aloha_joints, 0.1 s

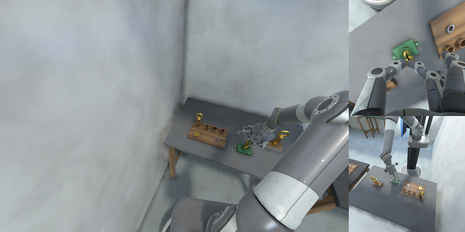R joints 43 45 17 97 -18 44 -81, 584 -264 123, 10 10 -99, 72 68 14, 0, tips 0 -13 175, 30 94 176, 0 9 178, -30 95 176. Torso joints 837. Base. Camera 20 167 906, 68 9 -73, 13 -99 0
[0.756, 0.783, 0.298, 1.694, -0.312, 0.760, -1.415, 0.00, 0.000, -0.013, 0.175, 0.030, 0.094, 0.176, 0.000, 0.009, 0.178, -0.030, 0.095, 0.176, 0.837, 0.000, 0.000, 0.000]

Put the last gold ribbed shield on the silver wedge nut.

[0.914, 0.814, 0.415, 1.727, -0.216, 0.687, -1.536, 0.00, 0.000, -0.006, 0.172, 0.030, 0.094, 0.176, 0.000, -0.002, 0.173, -0.030, 0.094, 0.176, 0.837, 0.000, 0.000, 0.000]
